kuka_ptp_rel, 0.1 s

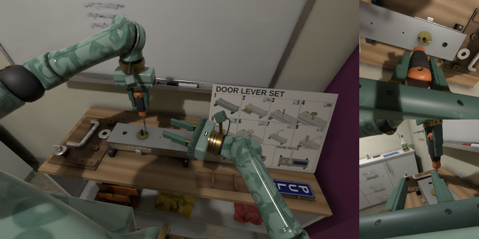R joints 15 43 -10 123 133 -57 -49, 436 -129 223, 25 97 -1, 97 -25 3, 44. L joints 97 5 -69 79 135 -140 -51, 518 -11 240, 0 -1 -100, -6 100 -1, 33. Torso joints 253. Base. Camera 105 -202 584, 72 10 -69, 15 -99 1

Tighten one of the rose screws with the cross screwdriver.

R: PTP_REL {A1 0.04, A2 0.03, A3 0.01, A4 0.05, A5 -0.01, A6 0.03, A7 0.06}
L: PTP_REL {A1 0.25, A2 0.10, A3 -0.28, A4 0.02, A5 -0.04, A6 0.53, A7 -13.18}
L: GRIP(0.0)
